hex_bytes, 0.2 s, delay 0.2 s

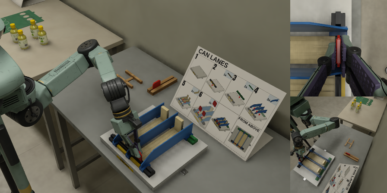R -24 871 731, 31 89 -32, -75 2 -66, 6. Base. Camera 966, 0 64 77, 100 -1 0

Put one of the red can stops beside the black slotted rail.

800800800800800800FF4800800800
